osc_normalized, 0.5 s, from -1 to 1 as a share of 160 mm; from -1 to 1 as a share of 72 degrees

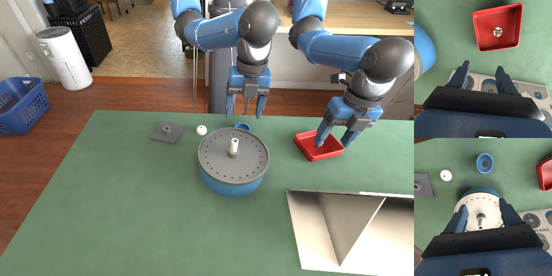R 471 37 156, 1 0 -100, 0 100 0, 70. L 529 273 119, 0 -1 -100, 1 100 -1, 60. Base. Camera 915 -42 524, -68 -3 -73, -5 100 1

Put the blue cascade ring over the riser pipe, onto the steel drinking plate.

[-0.433, 0.115, -0.247, 0.000, 0.000, 0.000, -0.50, 0.000, 0.000, 0.000, 0.000, 0.000, 0.000, -0.27, 0.000, 0.000, 0.000]
